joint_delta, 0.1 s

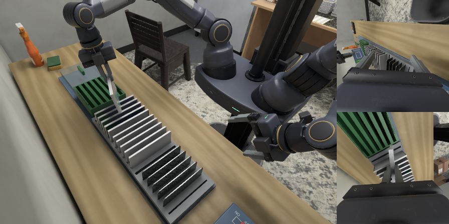R joints 26 46 43 62 -38 90 -56, 559 -275 996, -11 17 -98, -92 34 17, 10. L joints 13 17 -8 112 29 63 -36, 386 192 979, 0 -70 -71, 1 71 -70, 103. Torso joints 507. Base. Camera 777 316 1449, -45 -52 -73, -77 64 2

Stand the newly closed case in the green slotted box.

R492528485400444530355497 L500500500500500501501500 B500500500
